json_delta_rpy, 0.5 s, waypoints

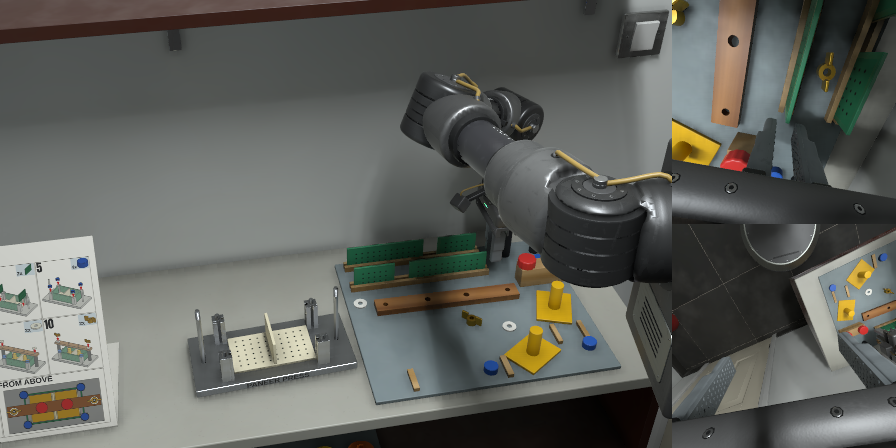R 382 -62 450, 0 0 -100, 0 100 0, 110. L 588 260 58, 0 0 -100, 98 20 0, 18. Base. Camera -712 527 1066, 81 2 -59, 1 -100 -1

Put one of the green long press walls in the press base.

{"right": {"position": {"x": -0.4, "y": 0.5, "z": 0.5}}, "left": {"position": {"x": -2.8, "y": 12.8, "z": 23.4}, "rotation": {"roll": 0.0, "pitch": -0.1, "yaw": 0.0}}}
